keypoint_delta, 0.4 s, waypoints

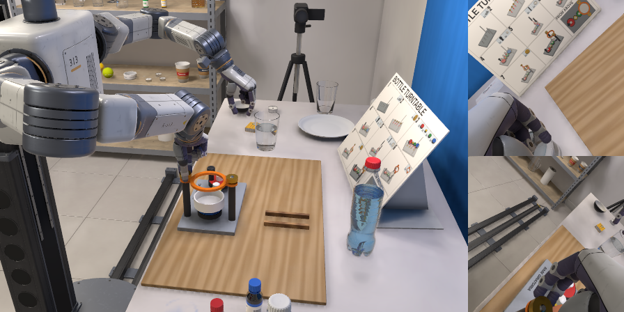R -116 545 959, -1 100 0, -7 0 100, 19, tips 15 29 124, 25 63 125, 5 64 125, -9 40 62, -21 40 56. L 24 537 1322, 0 100 0, -96 0 28, 14, tips 15 -26 124, 15 -68 126, 6 -43 74, -9 -40 66, -21 -39 59. Camera 689, 0 46 89, 100 0 0

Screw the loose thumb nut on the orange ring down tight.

R500500499487500517512500484t503523492i498489496m500487495r500500496l500500497 L500500500496500501505500499t500499500i500500500m500500499r500500500l500500500
